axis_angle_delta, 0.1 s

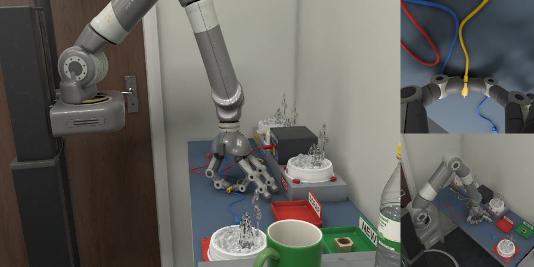R 459 -196 805, 0 -11 -99, 79 -61 6, 3, tips 0 -17 156, 30 118 162, 0 9 159, -30 117 163. Camera 190 -1255 1303, 16 95 -28, 98 -18 -4

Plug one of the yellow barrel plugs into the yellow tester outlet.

position: 0.0 0.2 2.3; rotation: -0.46 -0.71 0.53 3.7; gripper: 0.0; thumb: 0.0 2.0 -1.2; index: 0.0 -0.8 0.6; middle: 0.0 -3.1 -2.4; ring: 0.0 -0.8 0.6
